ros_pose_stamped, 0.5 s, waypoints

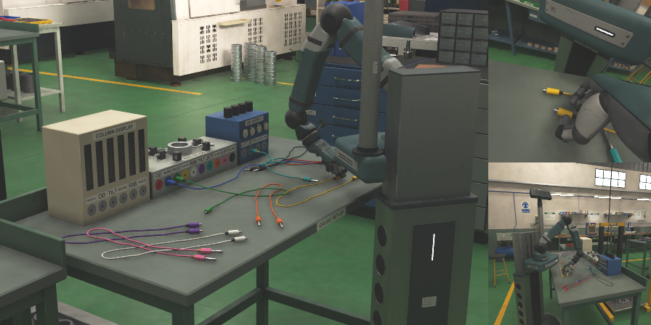R 257 131 11, 10 -38 -92, -97 -24 0, 14, tips 18 26 106, 17 68 108, 7 44 74. Base. Camera -1985 1042 767, 93 -24 -28, -26 -97 0
pose: {position: {x: 0.2574, y: 0.1312, z: 0.0107}, orientation: {x: 0.772, y: -0.604, z: 0.157, w: 0.121}}
gripper: {position: 0.0143}
thumb: {thumb_x: 0.0176, thumb_y: 0.0263, thumb_z: 0.1063}
index: {index_x: 0.0173, index_y: 0.0678, index_z: 0.1078}
middle: {middle_x: 0.0066, middle_y: 0.0435, middle_z: 0.0742}
base: {forward: 0.0000, left: 0.0000, turn_left: 0.000}

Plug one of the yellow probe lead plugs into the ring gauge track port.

pose: {position: {x: 0.2572, y: 0.1306, z: -0.0082}, orientation: {x: 0.772, y: -0.604, z: 0.157, w: 0.121}}
gripper: {position: 0.0131}
thumb: {thumb_x: 0.0170, thumb_y: 0.0285, thumb_z: 0.1065}
index: {index_x: 0.0174, index_y: 0.0658, index_z: 0.1078}
middle: {middle_x: 0.0066, middle_y: 0.0435, middle_z: 0.0744}
